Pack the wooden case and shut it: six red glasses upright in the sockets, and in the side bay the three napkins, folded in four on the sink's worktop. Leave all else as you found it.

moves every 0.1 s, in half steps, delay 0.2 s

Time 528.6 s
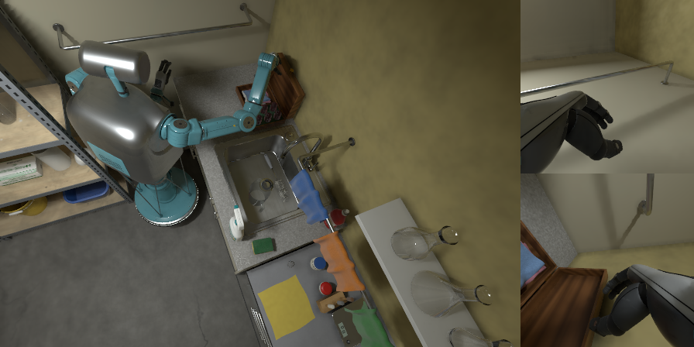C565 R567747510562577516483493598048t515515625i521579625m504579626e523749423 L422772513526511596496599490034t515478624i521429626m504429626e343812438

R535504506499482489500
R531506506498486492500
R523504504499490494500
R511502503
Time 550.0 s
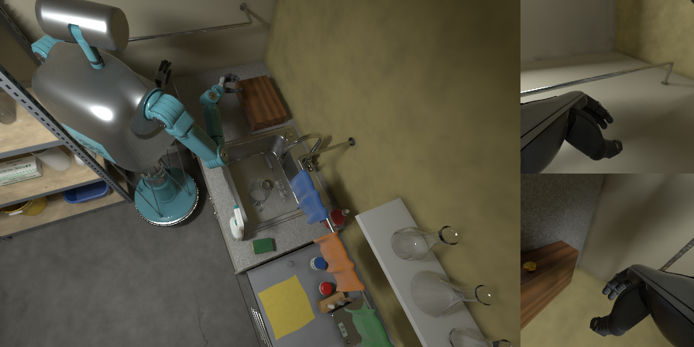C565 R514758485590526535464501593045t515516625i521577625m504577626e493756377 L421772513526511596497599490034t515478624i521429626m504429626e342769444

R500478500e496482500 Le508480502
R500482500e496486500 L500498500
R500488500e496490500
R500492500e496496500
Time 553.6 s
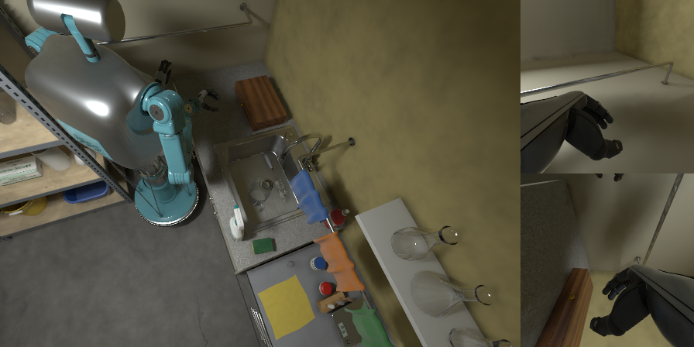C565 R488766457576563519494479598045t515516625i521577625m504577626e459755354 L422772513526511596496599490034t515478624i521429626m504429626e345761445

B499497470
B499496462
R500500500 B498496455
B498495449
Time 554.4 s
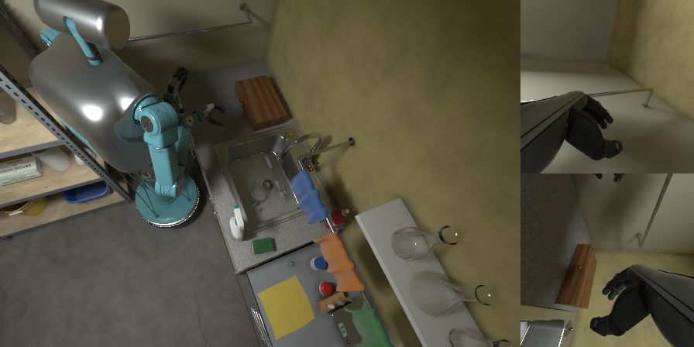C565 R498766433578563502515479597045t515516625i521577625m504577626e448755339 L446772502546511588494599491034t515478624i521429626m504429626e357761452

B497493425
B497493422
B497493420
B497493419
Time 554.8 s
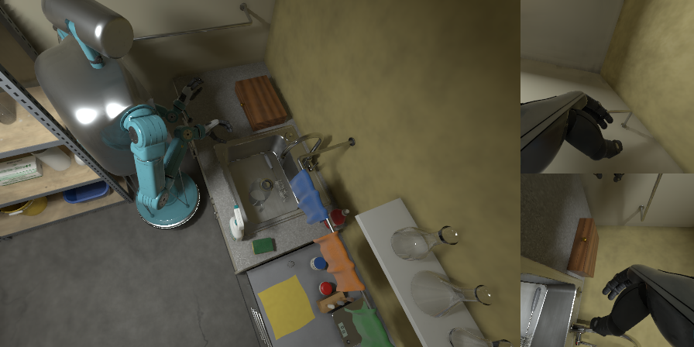C565 R503766408576563485536479591045t515516625i521577625m504577626e434755327 L468772486564511576492599492034t515478624i521429626m504429626e369761457

B497492419
B497492419
B497493420
B497493421
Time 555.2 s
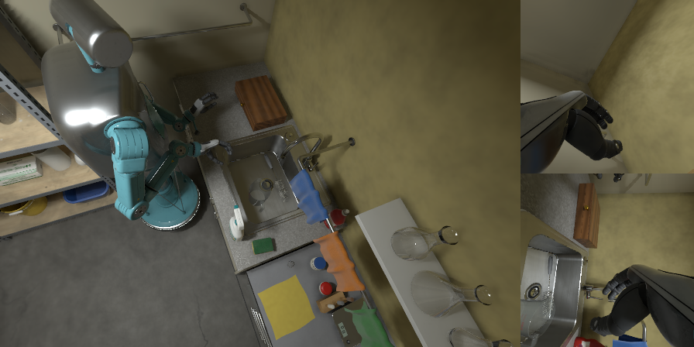C565 R502766378570563467557479579045t515516625i521577625m504577626e415755317 L487772463581511558491599494034t515478624i521429626m504429626e385761459

B497493424
B497493428
B497494433
B497494437
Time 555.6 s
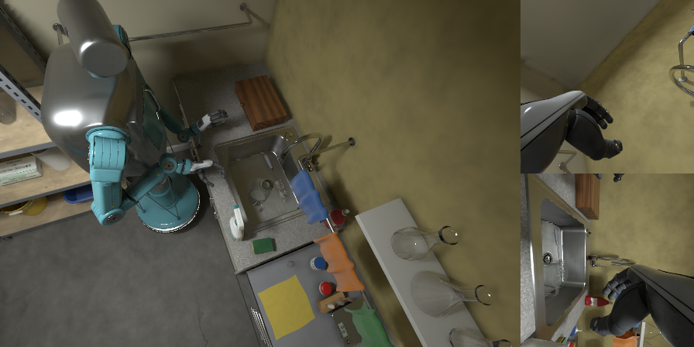C565 R494766350560563451574479563045t515516625i521577625m504577626e395755312 L500772436592511537490599497034t515478624i521429626m504429626e400761457

B498495442
B498496448
B499496455
B499496462
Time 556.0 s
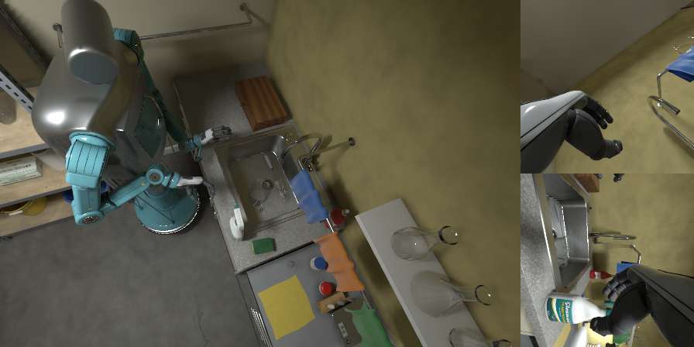C565 R483766330549563440585479548045t515516625i521577625m504577626e378755312 L505772413598511518489599499034t515478624i521429626m504429626e411761453

B499497470
B499498477
B499499485
B500499493
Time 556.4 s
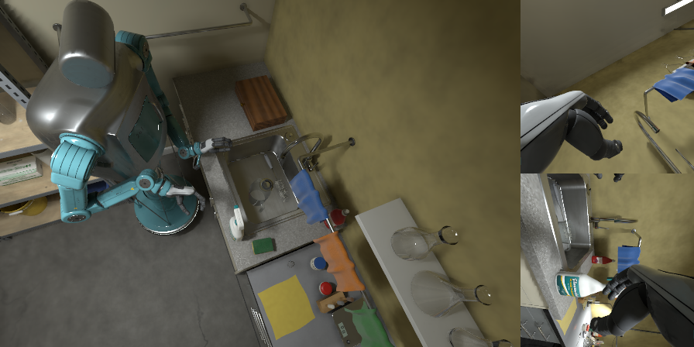C565 R474766318542563434590479537045t515516625i521577625m504577626e368755313 L507772398599511506489599500034t515478624i521429626m504429626e418761450

hold
hold
hold
hold
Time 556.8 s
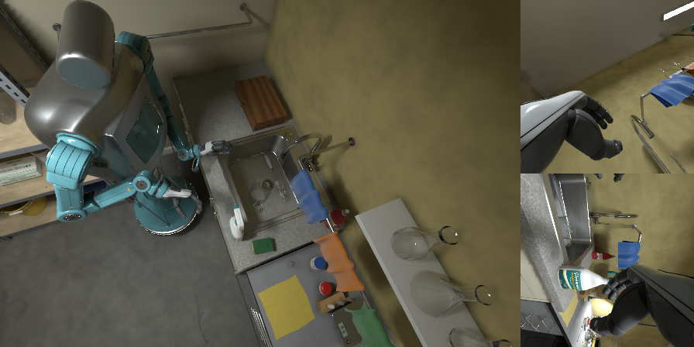C565 R472766316540563433591479534045t515516625i521577625m504577626e365755314 L507772395599511503489599500034t515478624i521429626m504429626e419761449

hold
L503500498
L510500494501504502500
L519498489503508505500
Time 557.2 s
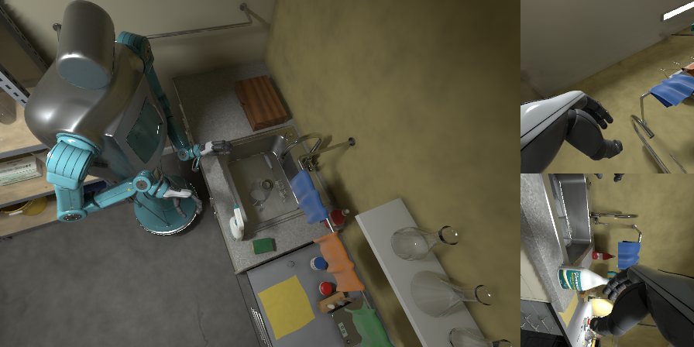C565 R472766316540563433591479534045t515516625i521577625m504577626e365755314 L507772395599511503489599500034t515478624i521429626m504429626e419761449

L528498484506510506500
L537498480507512508500
L544498476510516510500
L548494471511520512500
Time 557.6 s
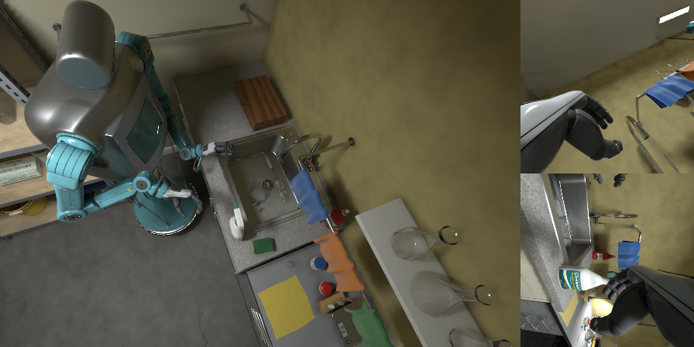C565 R472766316540563433591479534045t515516625i521577625m504577626e365755314 L510772393599513499487599503034t515478624i521429626m504429626e422761449

L551492467512524514500
L552490462513528516500
L552488457515530515500
L549484457518532515500
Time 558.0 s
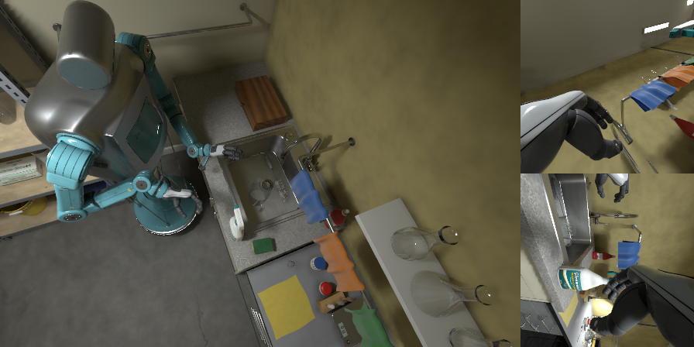C565 R472766316540563433591479534045t515516625i521577625m504577626e365755314 L522771385596524485478597515034t515478624i521429626m504429626e430760452

L544480455520536516500
L537476455522540515500
L529474457522542515500
L519470460524544514500
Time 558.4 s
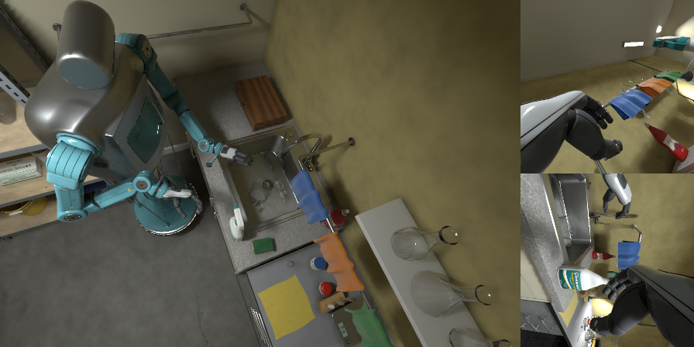C565 R472766316540563433591479534045t515516625i521577625m504577626e365755314 L530769376588536469474591531034t515478624i521429626m504429626e438758454

L507466464527546512500
L495464471529548511500
L485462481529548511500e552464524
L475460489531548510500e547464519
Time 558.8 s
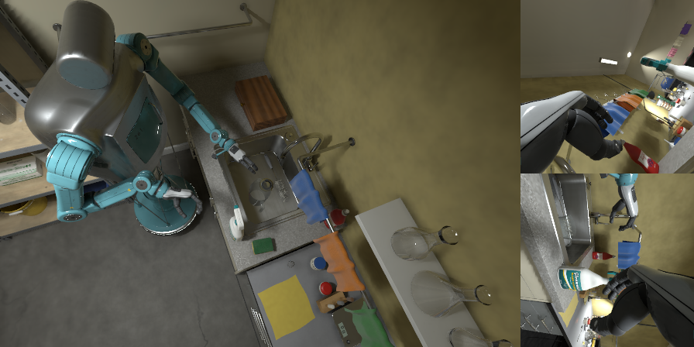C565 R472766316540563433591479534045t515516625i521577625m504577626e365755314 L534763367571551452479581554034t515478624i521429626m504429626e449752458

L464458497532550508500e547462519
L460460511534550504500e547458522
L458462523534548504500e544458521
L455462534536546503500e540458519
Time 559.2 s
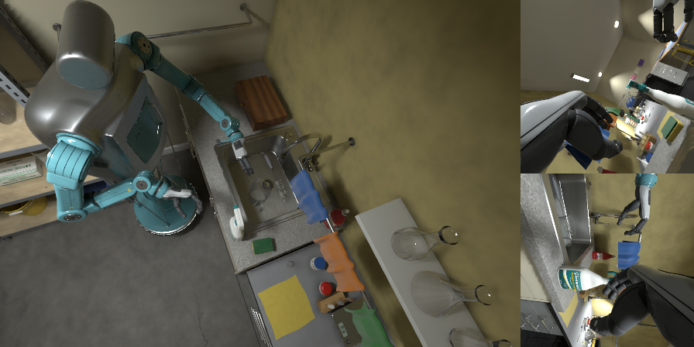C565 R472766316540563433591479534045t515516625i521577625m504577626e365755314 L528755364549567444497566575034t515478624i521429626m504429626e459745463

L455462543535544501500e535458517
L457464551536542498500e532458517
L460466556535538497500e529460516
L465468561533534498500e524464514
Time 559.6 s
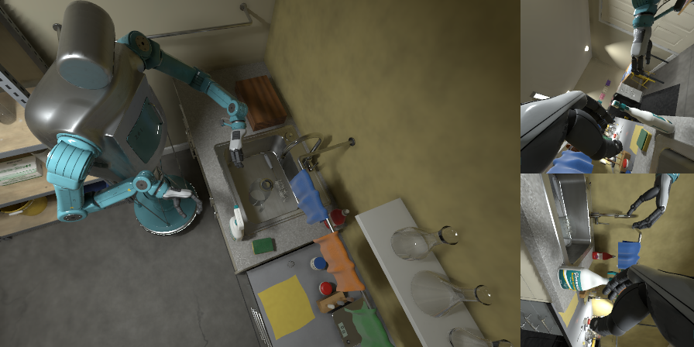C565 R472766316540563433591479534045t515516625i521577625m504577626e365755314 L518748371530581450523545586034t515478624i521429626m504429626e468736467

L470470562531532499500e520466512
L475472562530528497500e519468510
L477474558528524496500e517470511
L482476554525520495500e514474508
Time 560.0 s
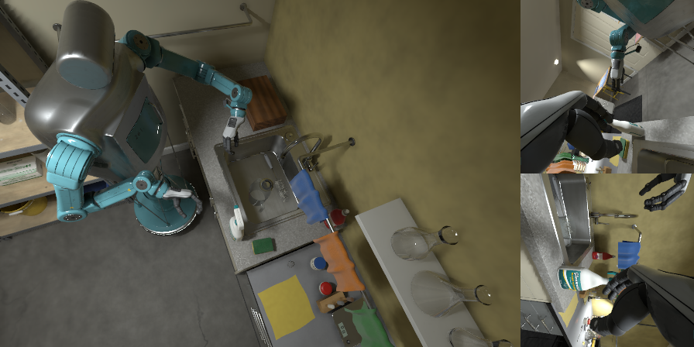C565 R472766316540563433591479534045t515516625i521577625m504577626e365755314 L510741384521591464547523585034t515478624i521429626m504429626e473728470

L487480546521518497500e510478506
L490484540517514497500e509482504
L494488531513510499500e506486503
L496492521509506500500e504490503
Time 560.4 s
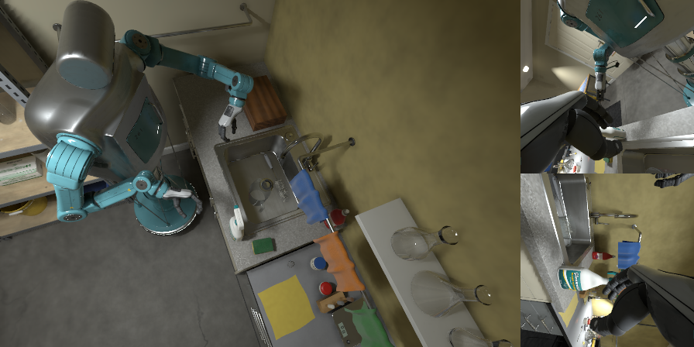C565 R472766316540563433591479534045t515516625i521577625m504577626e365755314 L506736396520595477560506579034t515478624i521429626m504429626e475723473

L497494511e503494501
L497498504502500499500
L500500500
hold
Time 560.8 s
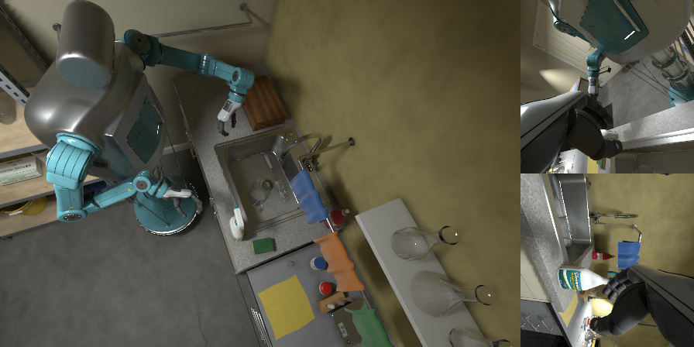C565 R472766316540563433591479534045t515516625i521577625m504577626e365755314 L505734401520597483564501576034t515478624i521429626m504429626e476721473

hold
B501499499
B507493494
B516482485
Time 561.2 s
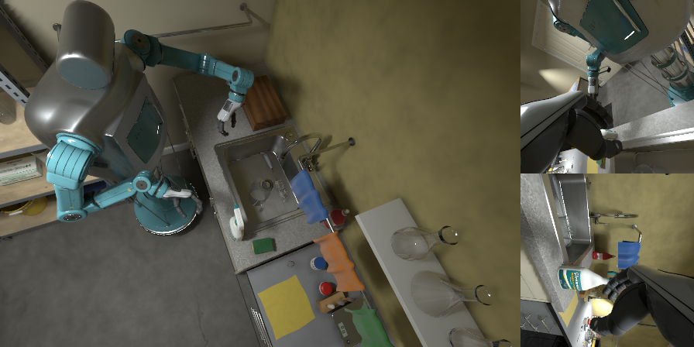C565 R472766316540563433592479534045t515516625i521577625m504577626e365755314 L505734401520597483564500577034t515478624i521429626m504429626e476721473

B525472476
B532463469
B536457464
B538455462
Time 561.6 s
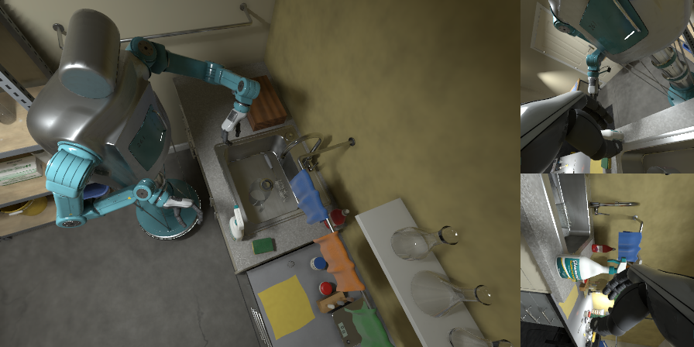C565 R474766302536563431593479529045t515516625i521577625m504577626e367755307 L512734385519596482568500573034t515478624i521429626m504429626e484721462

B538456463
B535460466
B529467471
B521476478
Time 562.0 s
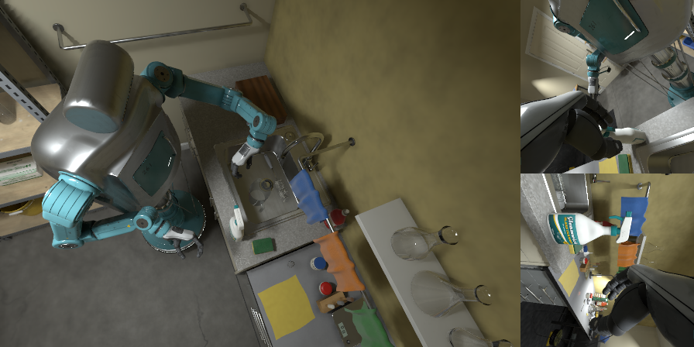C565 R476766271528563427596479519045t515516625i521577625m504577626e370755289 L523734349517597480576500565034t515478624i521429626m504429626e504721430

B512486487
hold
hold
hold
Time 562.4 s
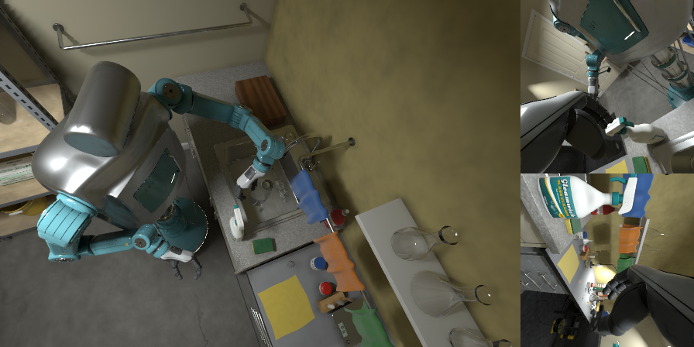C565 R476766255524563426597479513045t515516625i521577625m504577626e371755278 L527734331516597480580500560034t515478624i521429626m504429626e515721409

hold
hold
hold
hold
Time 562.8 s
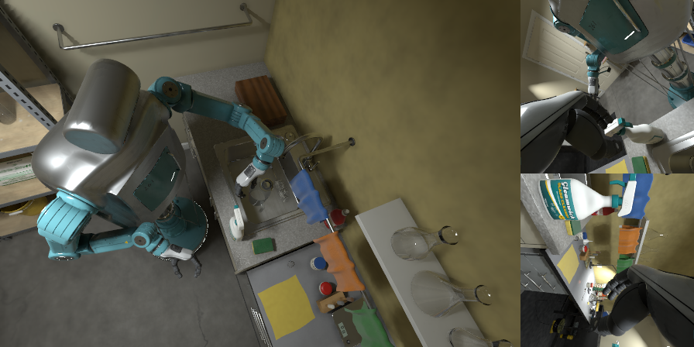C565 R475766257524563426597479513045t515516625i521577625m504577626e371755278 L527734332516597479580500560034t515478624i521429626m504429626e514721409

hold
hold
hold
L497502490500504500500t500502500i500499500m500498500
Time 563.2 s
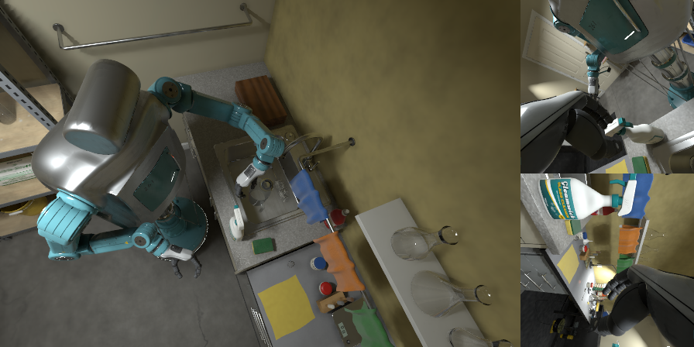C565 R475766257524563426597479513045t515516625i521577625m504577626e371755278 L527734332516597479580500560034t515478624i521429626m504429626e514721409

L492504482500510500500i500498500
L488504470500516500500t500504500i500496500m500496500
L483506461500520500500t500502500i500498500m500498500
L481510453500524500500t500506500i500494500m500494500
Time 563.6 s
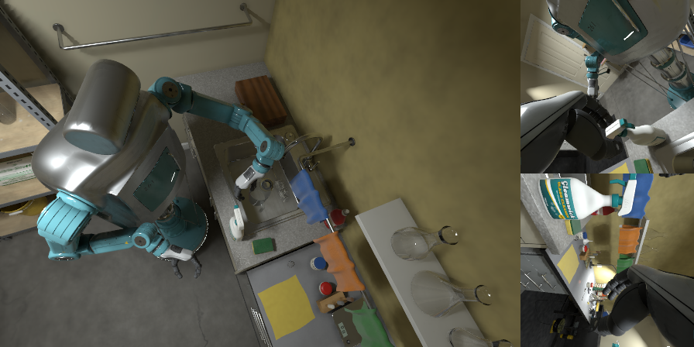C565 R475766257524563426597479513045t515516625i521577625m504577626e371755278 L525735329515597478582500557037t515479624i521427626m504427626e515721407

L481514449500526500500t501502500i500499500m500498500
L483518452500526500500t501506500i500494499m501494499
L486524458500522500500t500501500i500499499m501499499
L491526466500518500500t500505500i500495500m500495500
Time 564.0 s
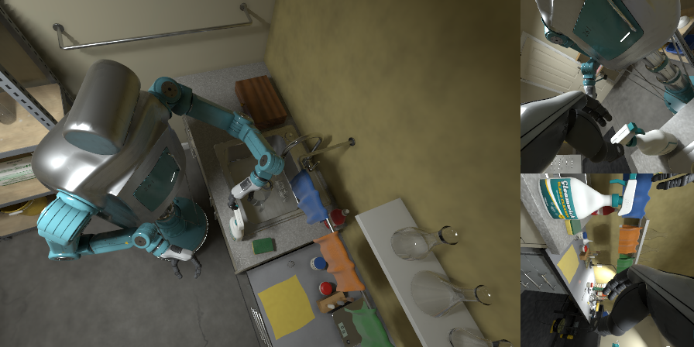C565 R475766256524563426597479513045t515516625i521577625m504577626e371755278 L521737319510597476591500541045t515483624i521423626m504423626e516720397

L495524475500514500500t500502500i500498500m500499500
L497520483499508498500t500504500i500497500m500497500
L498514488499506498500t500502500
L499508494
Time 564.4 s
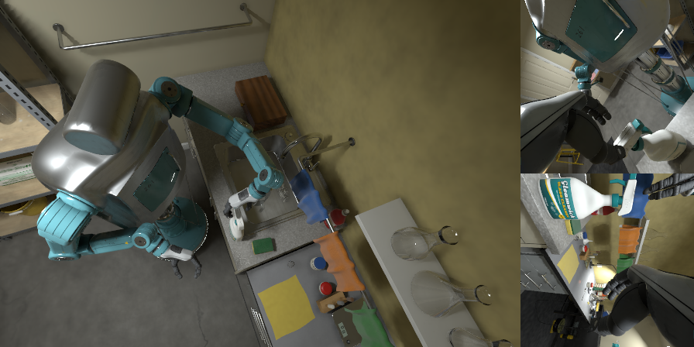C565 R475766256524563426597479513045t515516625i521577625m504577626e371755278 L520742313507597475596501529053t515487624i521419625m504419625e515720388

hold
hold
L502506499
L503514496t500498500i500502500m500502500
L502522495t500494500i500503500
